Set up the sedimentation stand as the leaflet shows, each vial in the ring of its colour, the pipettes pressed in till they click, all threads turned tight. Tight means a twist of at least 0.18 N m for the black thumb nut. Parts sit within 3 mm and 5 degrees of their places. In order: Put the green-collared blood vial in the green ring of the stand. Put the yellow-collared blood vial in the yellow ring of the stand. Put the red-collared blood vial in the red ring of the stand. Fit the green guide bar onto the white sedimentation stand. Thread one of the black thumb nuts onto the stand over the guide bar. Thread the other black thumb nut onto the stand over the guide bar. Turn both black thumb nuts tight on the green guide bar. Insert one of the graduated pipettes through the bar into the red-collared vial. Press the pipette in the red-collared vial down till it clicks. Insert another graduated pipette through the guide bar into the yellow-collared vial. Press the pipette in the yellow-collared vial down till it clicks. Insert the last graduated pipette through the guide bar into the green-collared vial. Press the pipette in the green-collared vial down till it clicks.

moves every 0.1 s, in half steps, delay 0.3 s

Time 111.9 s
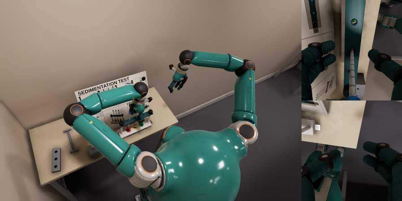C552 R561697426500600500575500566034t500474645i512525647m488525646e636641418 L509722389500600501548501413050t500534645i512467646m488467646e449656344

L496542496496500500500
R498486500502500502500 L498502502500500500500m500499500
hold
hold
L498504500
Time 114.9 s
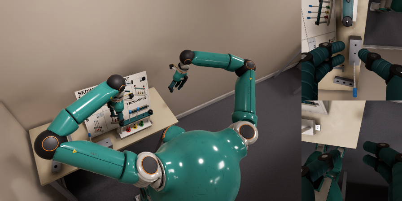C552 R561696426500600501575499566034t500474645i512525647m488525646e636641418 L479694366500600501549501413021t500519645i512481646m488481646e439646300

L427500446
L449502462
L473502482
L490500495
hold
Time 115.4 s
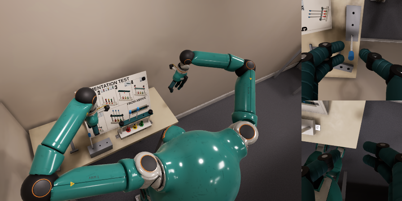C552 R561696426500600501575499566034t500474645i512525647m488525646e636641418 L456695349500600500549500413022t500520646i512481647m488481646e443646275

hold
L502510500
L502520500t500496500i500504500m500504500
L500530498t500495500i500505500
L500534498500500502500t500495500i500505500m500505500
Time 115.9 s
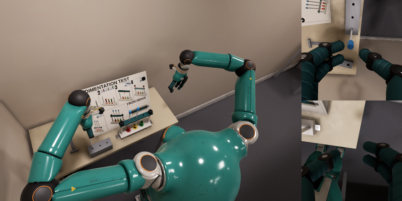C552 R561696426500600501575499566034t500474645i512525647m488525646e636641418 L454695348500600500549500413022t500520646i512481647m488481646e444646274

L500530500502500502500t500495500i500505500m500505500
L500524500t500495500i500505500m500505500
Lt500495500i500505500m500505500
L500504500t500495500i500505500m500505500
Lt500495500i500505500m500505500
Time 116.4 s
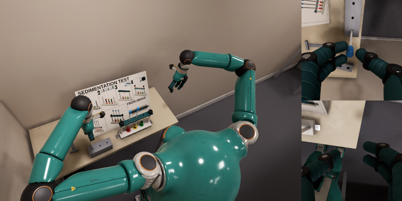C552 R561696426500600501575499566034t500474645i512525647m488525646e636641418 L454703348499600501548501413009t500513646i512487647m488487646e444646273

Lt500500499i500506500m500501500
Lt500497499i500502499m500502499
Lt500494497i500504498m500504498
L500498500t500495498i500502498m500503499
L500484500t500495498
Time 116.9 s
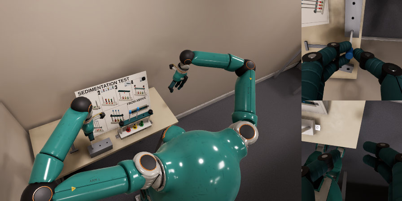C552 R561696426500600501575499566034t500474645i512525647m488525646e636641418 L454703348499600501548501413002t500511646i512492647m488490647e444646272

L500464500m500503499
L500448500i500503499
L506440502
L529442510
L556448518
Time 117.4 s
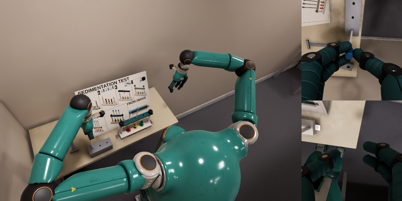C552 R561696426500600501575499566034t500474645i512525647m488525646e636641418 L454697347499600501549501413001t500509645i512492647m488491647e444646273

L580456526
L597460532t500495498m500504498e484490581
L607462536e490482599
L609464537498502498500i500504498e499474610
L609464539t500494498
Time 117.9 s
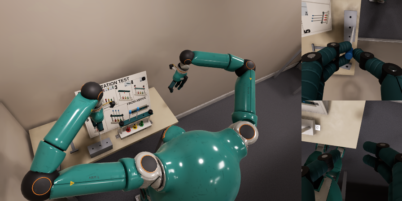C552 R561696426500600501575499566034t500474645i512525647m488525646e636641418 L470683353499600501549502413001t500509645i512492647m488491647e441644286

L610462543m500504499
L604462550
L599462560e549460616
L584464576e557464606
L569466587e560472596
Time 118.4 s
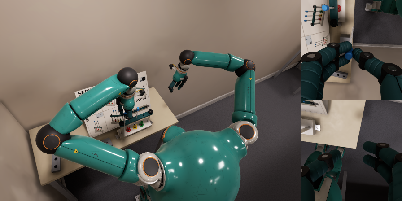C552 R561696426500600501575499566034t500474645i512525647m488525646e636641418 L500673364499600501548501412000t500508645i512492646m488490647e444636318

L546476597
L528490594e549488564
L513506567e533486534
L507516536e515494513
L501514512
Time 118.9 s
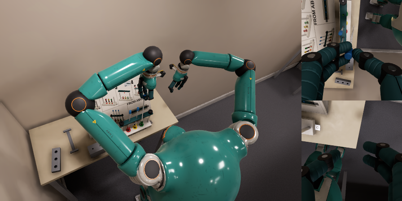C552 R561696426500600501575499566034t500474645i512525647m488525646e636641418 L516666387499600500548500412000t500508645i512492646m488490647e460630342

hold
R500504500498500500500 L498504500
hold
hold
L500498498504500502500
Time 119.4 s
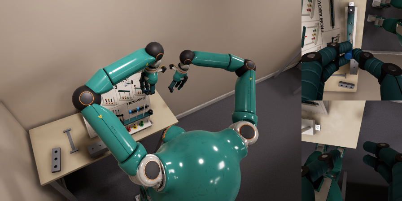C552 R561696426500600500575500566034t500474645i512525647m488525646e636641418 L517669391499600500548501412000t500508645i512492646m488490647e461629344

L500500498506500504500
L500500500506500504500
L500500500504500504500
hold
hold
